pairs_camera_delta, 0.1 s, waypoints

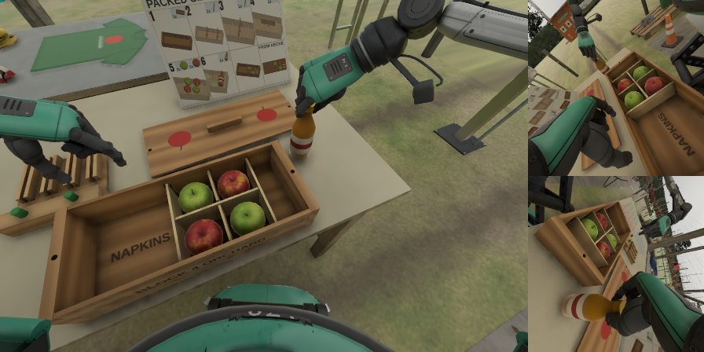R 95 -143 447, -16 16 97, -92 33 -20, 10, tips 16 28 124, 17 63 125, 7 45 63, -10 43 56, -22 41 51. L -290 -13 341, 1 56 83, -92 32 -22, 47, tips 16 -4 125, 15 -90 126, 6 -43 75, -10 -40 66, -22 -39 60. Base. Head 3 49. Camera 454, -1 -55 -83

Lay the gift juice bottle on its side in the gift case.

R: position x=+0 y=+0 z=-1 rotation rx=-0.4 ry=+0.3 rz=+0.5 grip=-10 thumb thumb_x=+2 thumb_y=+22 thumb_z=-7 index index_x=+2 index_y=-20 index_z=-8 middle middle_x=+0 middle_y=+0 middle_z=+0 ring ring_x=+0 ring_y=+0 ring_z=+0 little little_x=+0 little_y=+0 little_z=+0 | L: position x=+0 y=+0 z=+0 rotation rx=+0.1 ry=+0.6 rz=+0.3 grip=+1 thumb thumb_x=+0 thumb_y=+0 thumb_z=+0 index index_x=+0 index_y=+1 index_z=+0 middle middle_x=+0 middle_y=+0 middle_z=-2 ring ring_x=+0 ring_y=+0 ring_z=+0 little little_x=+0 little_y=+0 little_z=+0 | base forward=+0 left=+0 turn_left=+0.0 | head pan=+0.4 tilt=+0.0
